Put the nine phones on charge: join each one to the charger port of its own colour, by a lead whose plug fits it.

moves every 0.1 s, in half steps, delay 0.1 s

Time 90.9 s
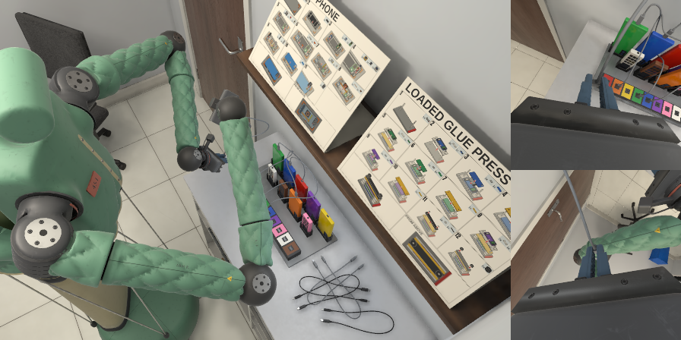C557 R464785499473567569459557429006e490789345 L464853494552571547567501425015e408793587

R589548468528466438500e483520433 L561420487496524500500e511444517
R590544466523464438500e483516444 L560500489498524499500e506478507
R595546465522462438500e485514449 L553574495501518498500e500512494
R593544469516462440500 L539622498503512499500e502538484
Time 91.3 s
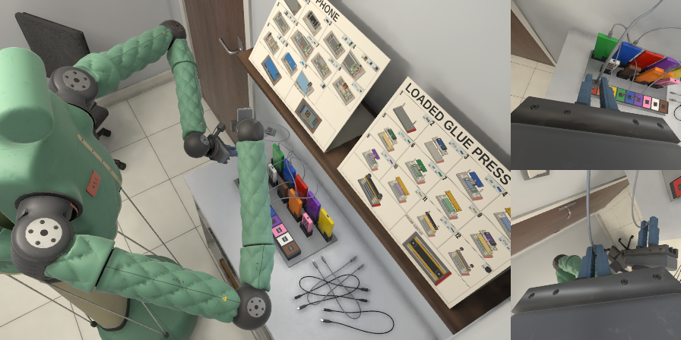C557 R483796493483562577507578438006e487793331 L476845492558573537554499416015e410783591

R594544467515460439500 L530632499503508499500e504546478
R591542468512456440500 L522634498501506498500e506550474
R591542468511454442500 L513630499501504498500e506550472
R589544470508452445500 L505608498e507544475
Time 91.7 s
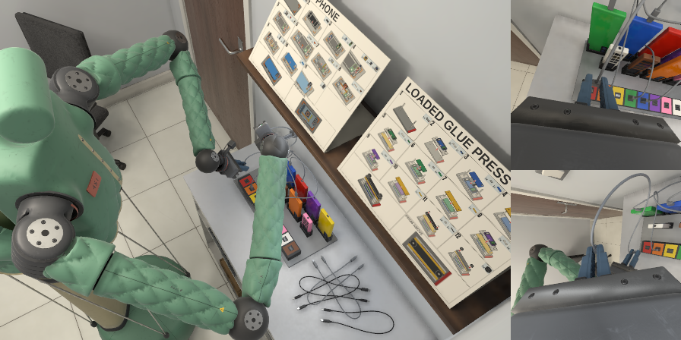C557 R503806487485560578555571456006e485794323 L483871492561572535550500413015e410792587

R585548468506450445500 L498582499e505534481
R583552467506446445500 L496552499e506522485
R579558466505444446500 L496530499
R572566468504442450500
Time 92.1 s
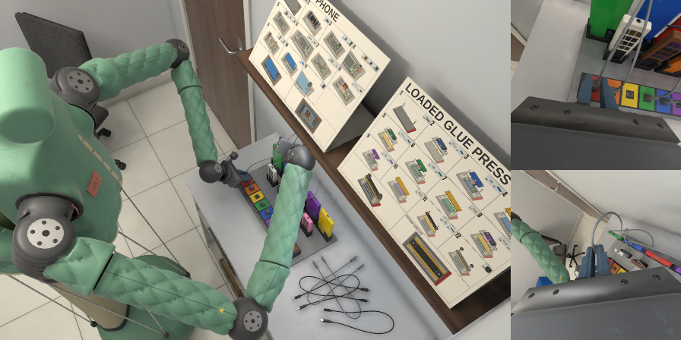C557 R521817481480563575589544487006e484795323 L483887492561571534549500413015e411799583

R561572468504442455500 L496502499
R553586467504438456500 L496498499
R541596471505442459500
R524610475502450467500e495526552
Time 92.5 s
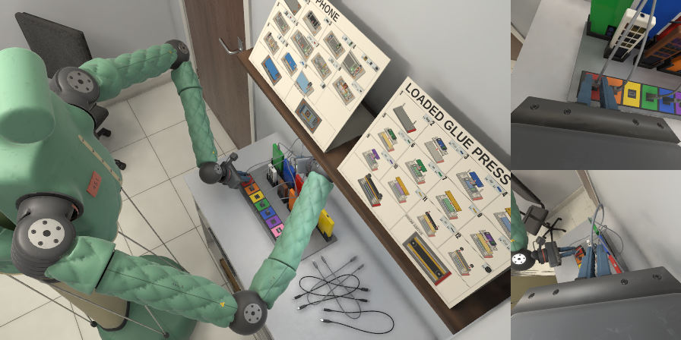C557 R534833475470568567595515528006e484799329 L483888492561571534549500413015e411800583

R512612481501462475500e494528549
R502594488501476485500e493526542
R500566496
R497536497
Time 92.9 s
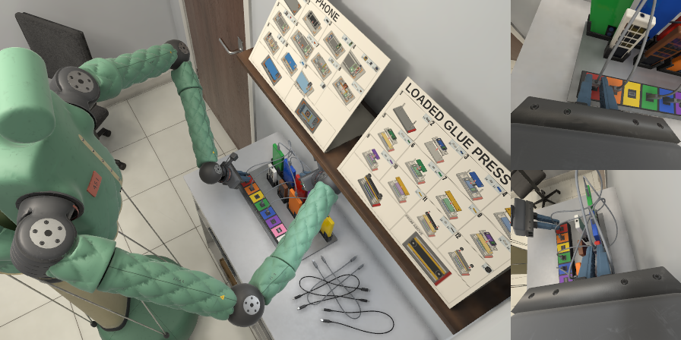C557 R537855472465571561587501549006e482805336 L483888492561572534549500413015e411800582

R497518497
R499506497
hold
hold
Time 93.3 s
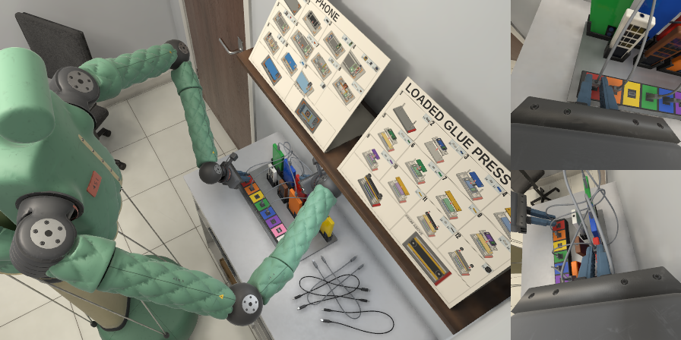C557 R537859472465571561587501549006e481807337 L483888492561571534549500413015e411800582

hold
R497498497500500496500 L501500498502502501500
R497500497 L501502498502504501500
R497502497 L499504497
R499502497 L498504499
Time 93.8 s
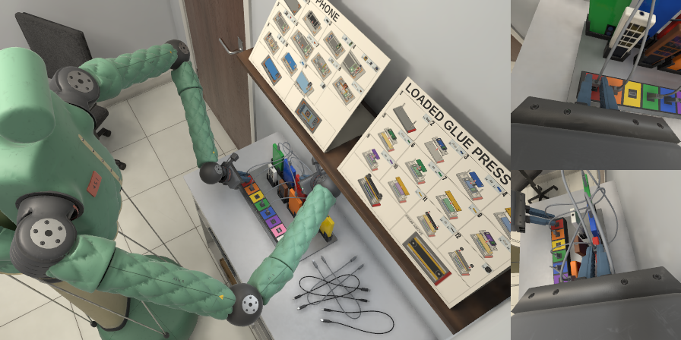C557 R537859472466572560587499549006e481807336 L483889492561571534548501412015e411800582

R498504499 L498504499
R498504499 L499504497
R497506497 L497504497
R497506497 L499504497
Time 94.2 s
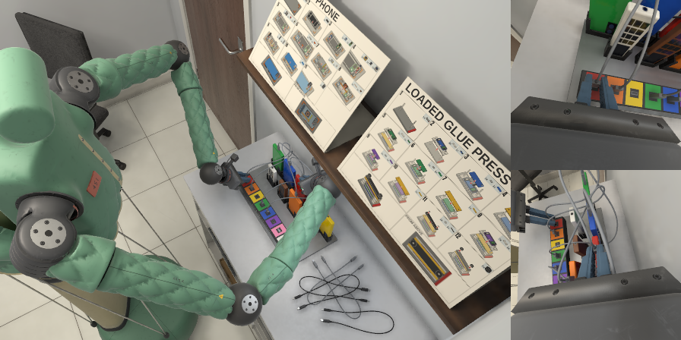C557 R537861472466572561587499549006e480808337 L483890492561572534548501412015e411800582

L499504497
hold
hold
hold
R498510499497500497500 L500510500
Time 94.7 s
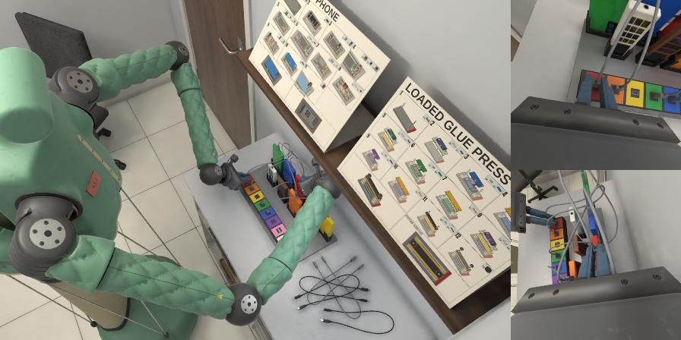C557 R537861472466572561587499549006e480809337 L483891492561571534548501412015e411801582

R497516501 L500518500499500502500
R495520502494500498500 L502522501499500504500
R495522502494500498500 L504524501
R495522502
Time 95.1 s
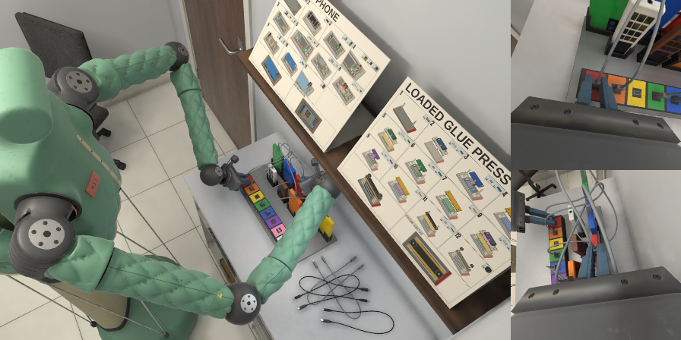C557 R537862472467573560587499549006e480809338 L483892492561572534548501412015e411801581

hold
R497524503494500498500 L506522502
R497520503 L504522501
R497512501498500499500 L502512501e508500497
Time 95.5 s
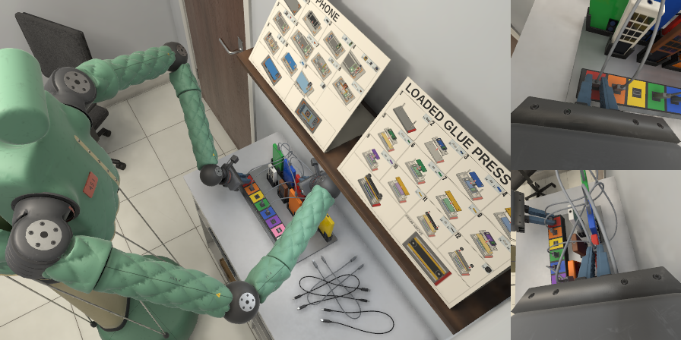C557 R537862472468574560587498549006e480808339 L483892492561571534548501412015e411802581

R496500499502500501500 L498502499500502500500e507496498
R497498497 L498500499
R495498496500500500500
L498498499
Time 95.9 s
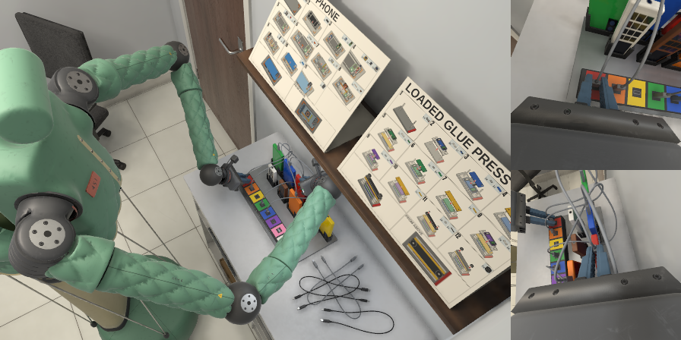C557 R538862472466572560587499549006e480809338 L483892492561572533547501412015e411801582

hold
R496498499499500497517 L498498499500500500510
L498498499500500500508
hold
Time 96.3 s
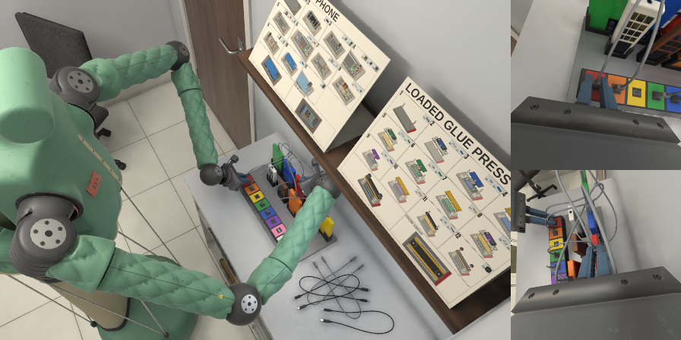C557 R537862472467573560587499549006e480809337 L483892492561572533547500412023e411801582

L499498497
hold
hold
R498496495 L497496497
R501490492502500501500 L493490495
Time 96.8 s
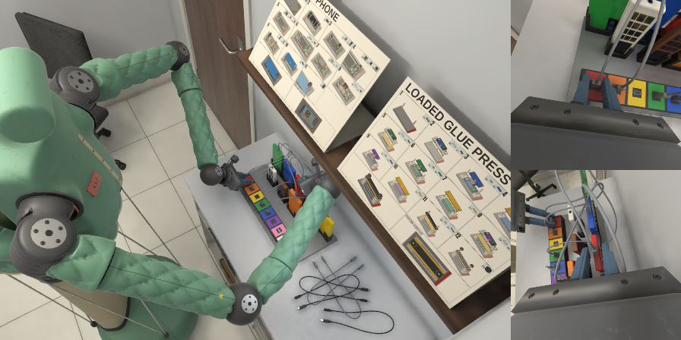C557 R537862473467573560587499549023e480809337 L483893493561572533547500412023e411801582

R505480487 L486482492
R512466475e511482498 L475468486
R518452464 L464454478
R522440455 L452438473503502499500
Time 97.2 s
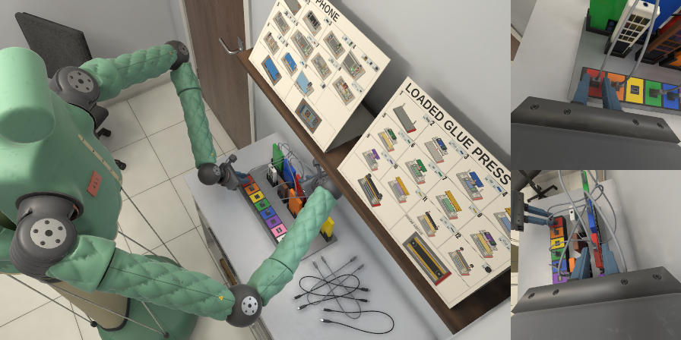C557 R539859470467572561587499549023e480807335 L481889491561572533547500412023e410800582

R524436449 L442428467e503492503
R528428442499502502500 L433416457508508495500e511492498
R531428437495506507500 L430408448516518491500e519500488
R536446417483520517500 L438408433528528487500e538512474
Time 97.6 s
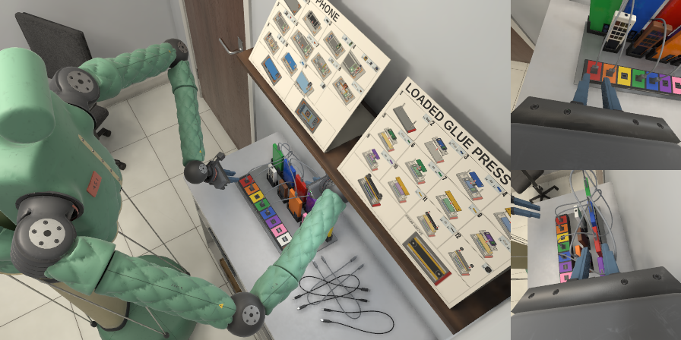C557 R544846460467572561587499549023e482801327 L470875485563570533545502411023e410799583

R540472402468534527500 L449414421538536485500e564522450
R541500393462544533500 L472434406549542484500e593526424
R535522396459548536500 L493454399557544485500e612524403
R530538398457552535500 L515474399564540490500e602532395
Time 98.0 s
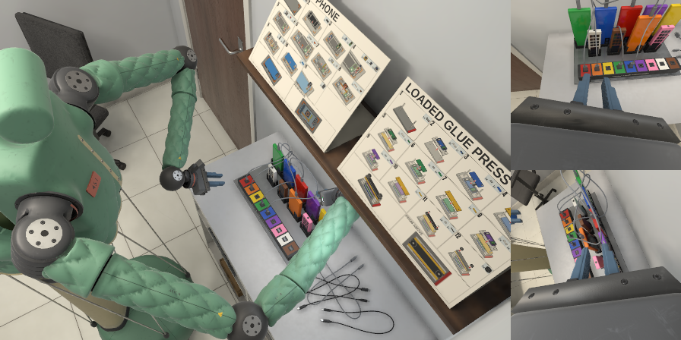C557 R552840442467578554594521527023e484792318 L460858469577555531523522405023e422803574

R527544401456554532500 L530488400569536494500e554560403
R526546403456554530500 L543500403569532498500e516580414
R523546406455554528500 L553506407570528503500e507574419
R521550405456556526500 L564512411567524509500e516560418
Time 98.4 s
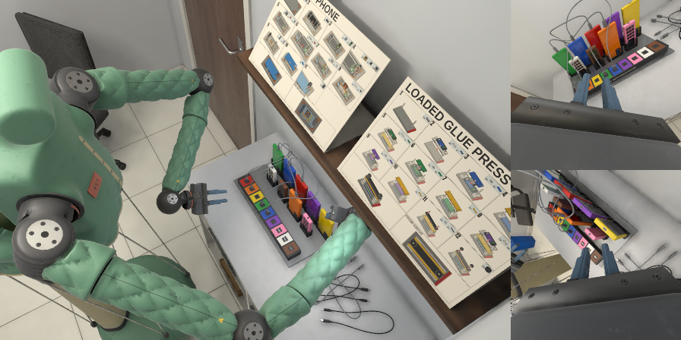C557 R559849422465584541587545482023e485787313 L466855449587537531501563422023e435815554

R524552404454558525500 L574516413567520515500e516552418
R524556402455558523500 L581520417565518520500e508552422
R524552404456556520500 L586520421562518523500e503548424
R523554400455556517500 L592524428560516529500e497552424
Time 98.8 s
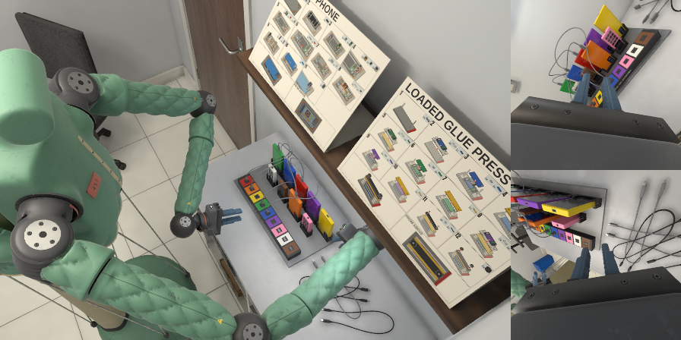C557 R565860402464589528562546436023e485785311 L481858431589531534484590460023e438827537

R524552402456554515500 L593524435556516532500e518528425
R525552400458552514500 L596522440554516533500e549490427
R525552396458550514500 L602520440550518536500e572464425
R527550397462544509500 L603522447547518539500e572456429
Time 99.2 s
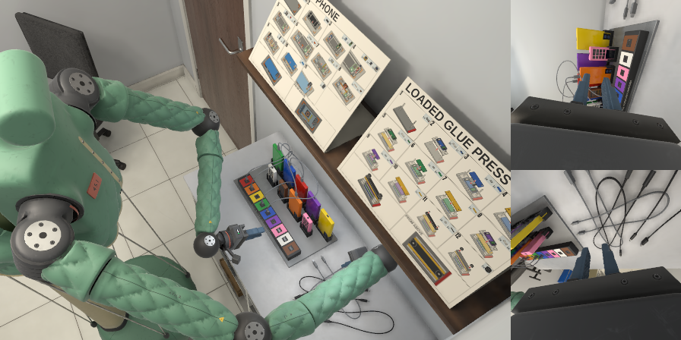C557 R571872381461591515526526407023e485784312 L500864417586535538461592502023e442832520

R527548397465540508500 L607524451546520541500e572452429
R523536412475528503500 L607522455545522540500e567450431
R513526437484518502500 L608522458540522541500e561448429
R503512463491508501500 L610522463537524542500e557448430
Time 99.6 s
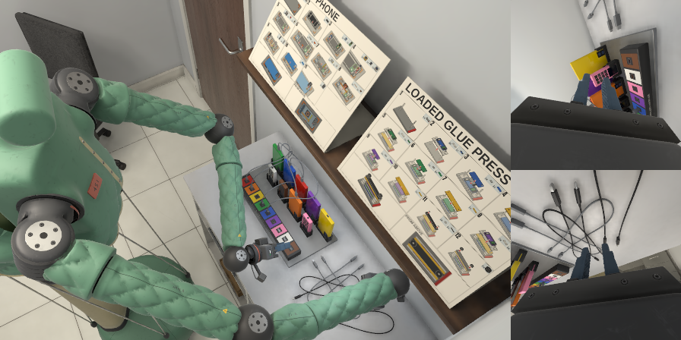C557 R577882360458591505497504400023e487786317 L523869406579546541440571537023e457823506

R498502489 L608522468535526543500e550448429
R496496500 L613526472535528543500e546450425
L616530478531530542500e541452421
L612536487527530540500
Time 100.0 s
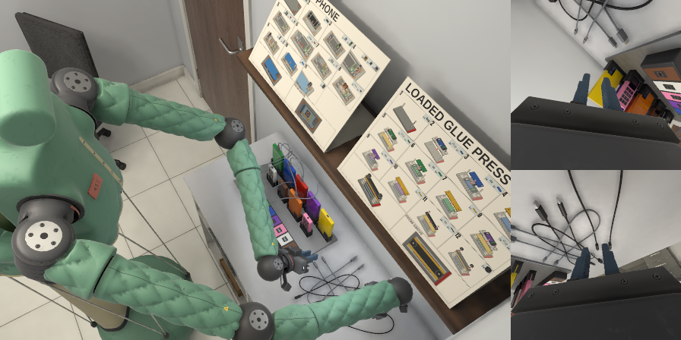C557 R578885355458591503493500400023e487786319 L547875399570558541432537563023e468811492

L613540496526530540500
L594552506521528534500
L571554516514522525500
L540544518508512514500
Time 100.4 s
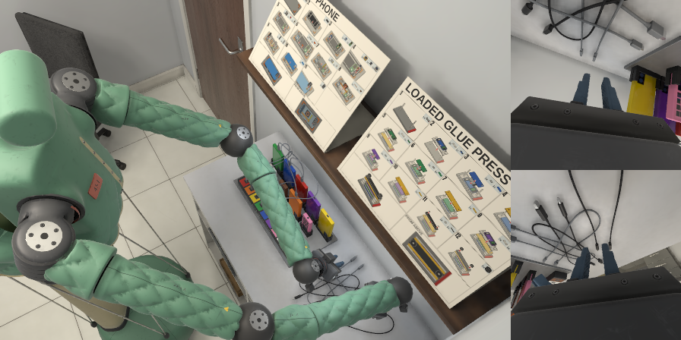C557 R578885355458591503494500400023e487786319 L570884397561568540441506580023e473804478

L518526513
L502510507
hold
hold
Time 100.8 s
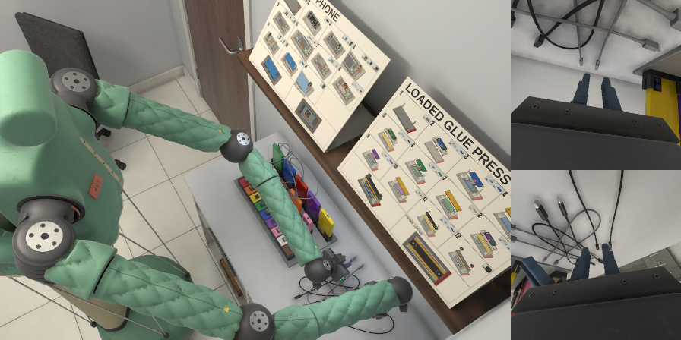C557 R578885355458591503494500400023e487786318 L576891400559571539445499584023e473805474

L497498501
L499500502
L509510510500498500500
L521520519498496499500
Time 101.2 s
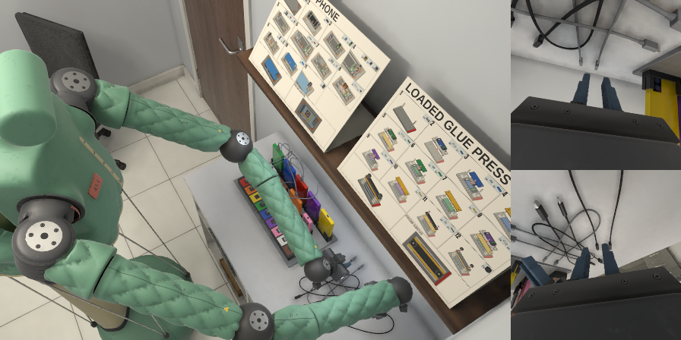C557 R578885355458591503494500400023e487786319 L576891400559571539445500584023e473805474

L528530523498494499500
L526532521498494499500
L523534517
L520534520501498498500
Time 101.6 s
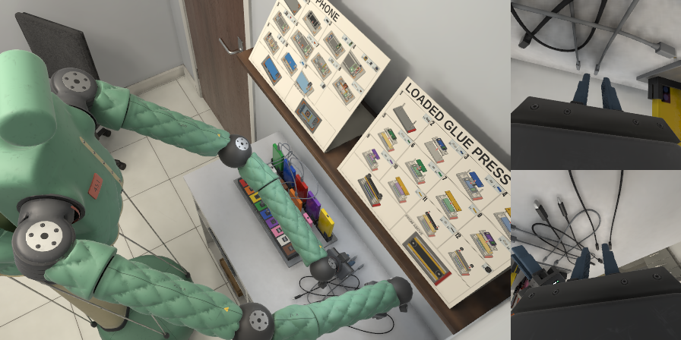C557 R578885355458591503494500400023e487786319 L581897403558571541442500581023e472807469

L515530516
L512524513500500500500
L507510509
hold
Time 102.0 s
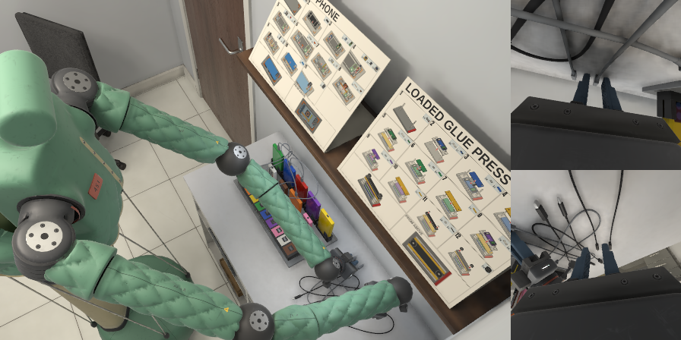C557 R578884355458591503494500400023e487786318 L585904406557570542441500581023e470809463

R497498501
hold
L502504505500500500477
hold
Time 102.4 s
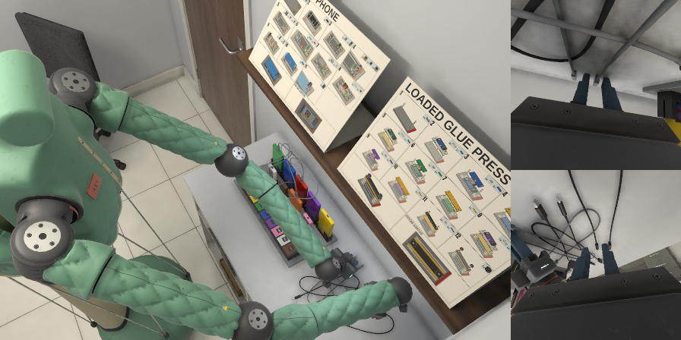C557 R578884355458591503494500400023e487786320 L585904406557571542441500581023e470809462

hold
hold
L496502509
L495492507
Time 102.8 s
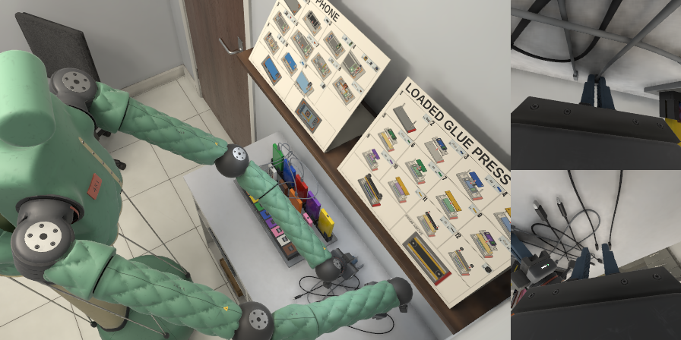C557 R578885355458591503494500400023e487786319 L586904406557571542441500581007e470809462

R494496504 L494478504
R490502515500498496500 L496450500e510480497
R485508528499496491500 L491430501499502497500e517474517
R479514543499490485500 L466436511498510493500e513482563
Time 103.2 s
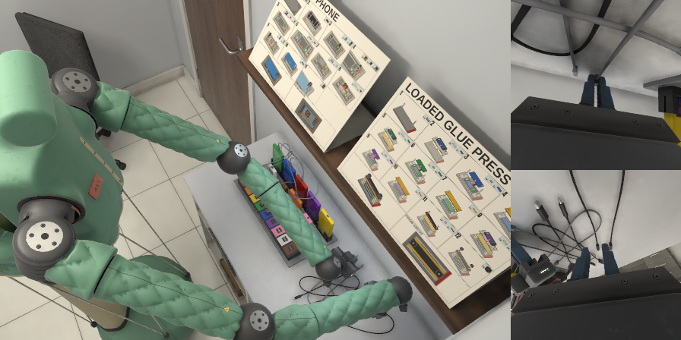C557 R578885356459591503494500400023e487786318 L586900406557571542441500581007e471807466

R474518557500486478500 L437456519499518487500
R474530563500484477500 L417464522498522484500
R480562552500486478500 L402454510497524486500
R489584534499490485500e499550559 L394440492498524489500
